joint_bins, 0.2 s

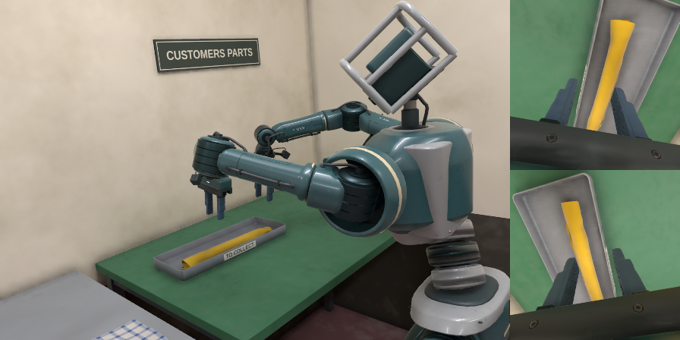R joints 108 15 -108 72 -77 78 -32, 568 -67 175, 15 -1 -99, -99 7 -15, 44. L joints 108 24 -109 72 103 -78 -48, 584 142 176, 14 0 -99, 99 -7 14, 44. Torso joints 349. Base. Camera -366 935 571, 68 -70 -22, -73 -67 -10

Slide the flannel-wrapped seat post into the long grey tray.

done
